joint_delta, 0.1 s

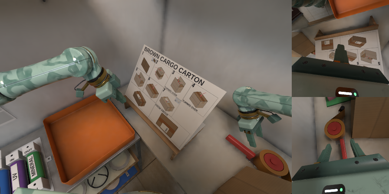R joints 77 48 -109 77 119 -122 31, 380 -450 136, -47 -46 -75, -70 71 0, 60. L joints 70 49 -71 114 108 -85 10, 432 128 280, 11 -44 -89, 97 25 0, 0. Torso joints 457. Base. Head 5 49. Camera 110 7 672, 66 6 -75, 9 -100 0

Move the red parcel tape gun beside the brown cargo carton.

R442447522403444558438500
